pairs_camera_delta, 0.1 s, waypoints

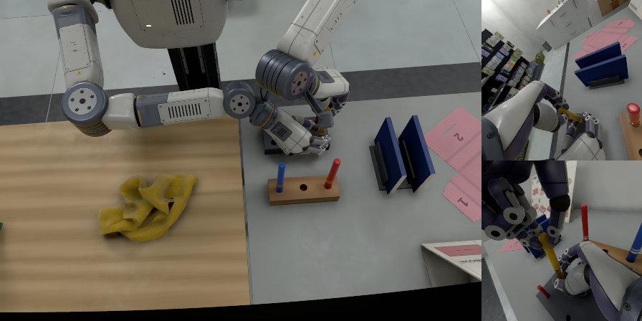R 188 -64 937, 71 -2 70, 44 79 -43, 21, tips 15 28 124, 23 64 126, 6 65 125, -10 40 66, -21 39 59. L 186 -106 850, 9 41 91, -85 50 -14, 5, tips 15 -37 124, 24 -55 125, 5 -57 125, -11 -43 56, -22 -42 51. Base. Camera 868, -4 -46 -89

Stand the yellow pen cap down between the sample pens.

R: position x=+0 y=-1 z=-1 rotation rx=+0.0 ry=-0.2 rz=-0.4 grip=+1 thumb thumb_x=+0 thumb_y=+0 thumb_z=+0 index index_x=+0 index_y=+0 index_z=+0 middle middle_x=+0 middle_y=+0 middle_z=+0 ring ring_x=+0 ring_y=+0 ring_z=+0 little little_x=-1 little_y=+1 little_z=-1 | L: position x=+0 y=-1 z=+0 rotation rx=+0.3 ry=-1.6 rz=-2.4 grip=-5 thumb thumb_x=+2 thumb_y=-15 thumb_z=-6 index index_x=-2 index_y=+7 index_z=-2 middle middle_x=+0 middle_y=+9 middle_z=-4 ring ring_x=+0 ring_y=+1 ring_z=+0 little little_x=+0 little_y=+0 little_z=+0 | base forward=+0 left=+0 turn_left=+0.0
